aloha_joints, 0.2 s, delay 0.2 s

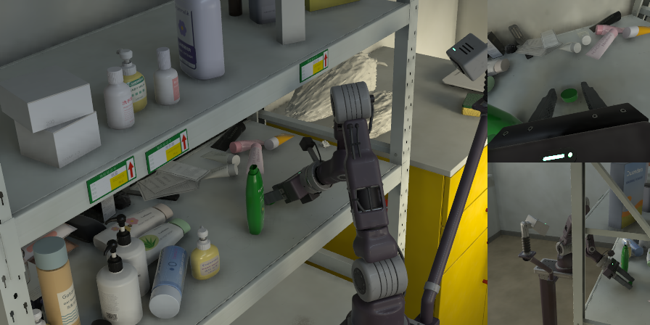R joints 32 22 -17 124 105 43 45, 521 -190 1069, 83 -1 -56, -2 -100 0, 55. Camera -519 1121 2068, 57 -67 -48, -78 -63 -5
[0.554, 0.388, -0.301, 2.158, 1.840, 0.757, 0.780, 0.50]

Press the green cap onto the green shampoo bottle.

[0.553, 0.379, -0.299, 2.154, 1.827, 0.750, 0.798, 0.00]
